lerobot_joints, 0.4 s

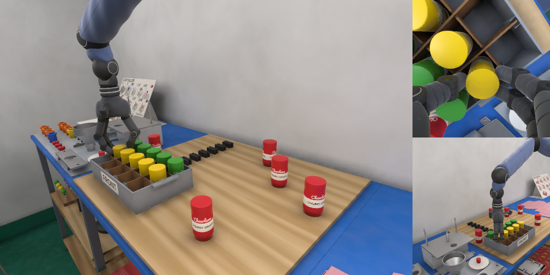R joints 112 -2 -108 113 -65 13 59, 530 209 100, 0 0 -100, -82 57 0, 36, tips 0 -30 176, 15 28 178, -15 29 178. Torso joints 622. Base. Camera 373 -635 388, 49 81 -32, 85 -53 -5
{"j1.pos": 112.0, "j2.pos": -2.0, "j3.pos": -107.7, "j4.pos": 113.3, "j5.pos": -64.9, "j6.pos": 12.8, "j7.pos": 59.2, "grip.pos": 24, "thumb_x.pos": 0.0, "thumb_y.pos": -30.2, "thumb_z.pos": 176.4, "index_x.pos": 15.2, "index_y.pos": 28.3, "index_z.pos": 178.1, "middle_x.pos": -15.2, "middle_y.pos": 28.6, "middle_z.pos": 177.8, "t1.pos": 622.4, "forward.pos": 0.0, "left.pos": 0.0, "turn_left.pos": 0.0}

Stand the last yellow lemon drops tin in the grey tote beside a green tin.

{"j1.pos": 111.9, "j2.pos": -1.9, "j3.pos": -107.8, "j4.pos": 113.4, "j5.pos": -64.9, "j6.pos": 12.7, "j7.pos": 59.2, "grip.pos": 29, "thumb_x.pos": 0.0, "thumb_y.pos": -35.2, "thumb_z.pos": 176.5, "index_x.pos": 15.2, "index_y.pos": 32.8, "index_z.pos": 178.0, "middle_x.pos": -15.2, "middle_y.pos": 33.2, "middle_z.pos": 177.8, "t1.pos": 622.3, "forward.pos": 0.0, "left.pos": 0.0, "turn_left.pos": 0.0}
